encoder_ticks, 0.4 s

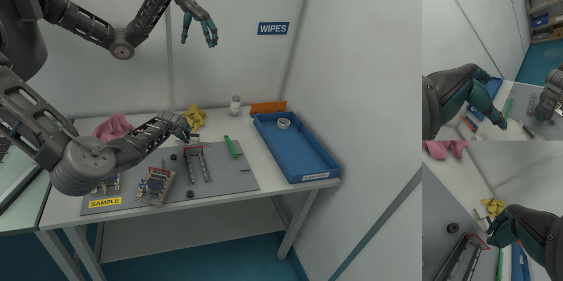R joints 44 32 -79 91 55 -29 -41, 511 -5 911, 44 6 -90, 0 100 6, 5, tips 15 37 125, 23 57 126, 6 57 126, -10 40 66. L joints 46 15 -18 104 49 -98 -1, 567 96 1271, 1 -15 -99, -74 66 -10, 96, tips 15 12 123, 21 -106 124, 4 -106 125, -13 -107 122. Torso joints 520. Base. Camera 406 -808 1568, 20 75 -63, 98 -21 5
2546,2418,1152,3080,2669,1717,1580,5,15,37,125,23,57,126,6,57,126,-10,40,66,2571,2219,1843,3235,2602,929,2040,96,15,12,123,21,-106,124,4,-106,125,-13,-107,122,520,0,0,2048

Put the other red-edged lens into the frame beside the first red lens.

2562,2368,1124,2981,2780,1747,1464,5,15,36,125,23,57,126,6,56,126,-10,40,65,2571,2219,1844,3234,2602,929,2040,96,15,12,123,21,-106,124,4,-106,125,-13,-107,122,520,0,0,2048
